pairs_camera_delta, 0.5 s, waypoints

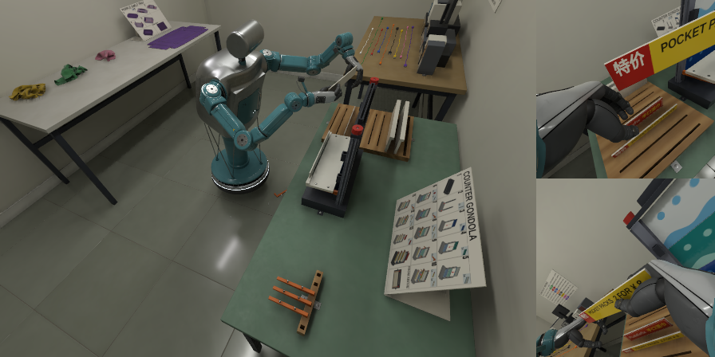R 311 -416 1114, 60 -61 52, 80 45 -41, 0, tips 15 37 124, 24 52 125, 6 52 125. L 438 -502 1305, -17 85 49, -82 -40 41, 22, tips 15 -28 125, 24 -65 126, 7 -65 125. Base. Camera 1600, -5 -67 -74

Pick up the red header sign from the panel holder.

R: position x=+0 y=+0 z=+0 thumb thumb_x=+2 thumb_y=+17 thumb_z=-7 index index_x=-2 index_y=-9 index_z=-3 middle middle_x=+0 middle_y=-6 middle_z=-3 | L: position x=+71 y=+74 z=+43 rotation rx=-28.0 ry=-15.0 rz=+6.6 grip=-1 thumb thumb_x=+0 thumb_y=+0 thumb_z=+0 index index_x=+0 index_y=+0 index_z=+0 middle middle_x=+0 middle_y=+0 middle_z=+0 | base forward=+0 left=+0 turn_left=+0.0
